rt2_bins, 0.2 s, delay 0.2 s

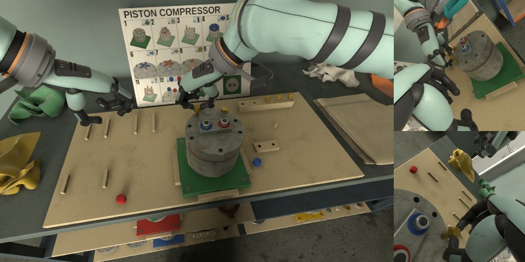R 496 -4 180, 9 -1 -100, 3 100 -1, 6, tips 15 25 91, 15 48 92, 6 38 53. L 426 145 223, 0 0 -100, -44 90 0, 15, tips 14 -20 91, 14 -58 91, 5 -37 62. Base. Head -1 37. Camera 206 -1 460, 63 -1 -78, -2 -100 0

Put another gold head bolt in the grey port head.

0 128 129 123 128 128 128 255 127 127 128 127 130 128 128 128 128 128 128 128 128 128 128 208 128 128 128 128 128 128 128 128 128 128 128 128 128 128
